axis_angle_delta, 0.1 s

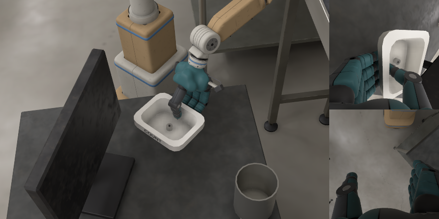R 661 -242 276, 0 0 -100, 0 100 0, 156, tips 0 -96 181, 43 93 184, 14 93 184, -14 93 184, -43 93 184. L 330 463 88, 51 -2 -86, 86 0 51, 2, tips 0 15 178, 43 -12 182, 14 -12 182, -14 -12 182, -43 -13 182. Camera 995 1087 1286, -42 -44 -79, -64 76 -9

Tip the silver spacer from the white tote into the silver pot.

right position: 0.1 0.1 0.0; rotation: -0.58 0.58 0.57 0.1
left position: 1.2 1.8 1.2; rotation: -0.22 0.27 0.94 3.8; gripper: 0.0; thumb: 0.0 -1.4 -0.6; index: 0.0 0.6 -0.2; middle: 0.0 0.6 -0.2; ring: 0.0 0.6 -0.2; little: 0.0 0.6 -0.2
